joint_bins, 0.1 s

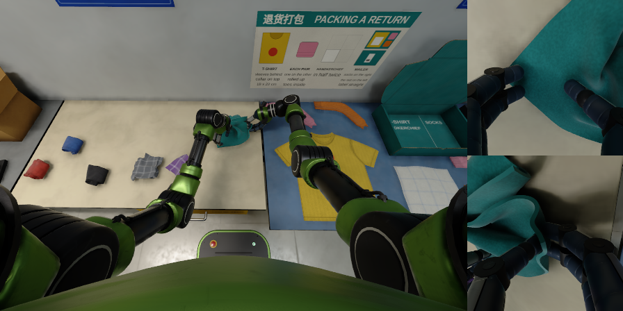R joints 3 39 39 68 -87 78, 678 -89 828, 2 47 -88, -2 -88 -47, 0, tips 0 -6 146, 12 5 147, -12 5 147. L joints -15 17 85 16 -64 155, 612 51 827, 1 -1 -100, 80 -61 1, 41, tips 0 29 146, 12 -30 147, -12 -28 147. Torso joints 628. Base. Head 0 62. Camera 99 -1 1614, 47 0 -89, 0 -100 0

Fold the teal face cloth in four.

128 128 128 128 128 128 0 128 128 128 128 128 128 128 128 128 128 128 128 128 129 128 112 128 128 128 128 128 128 128 128 128 128 128 128 128 128 128
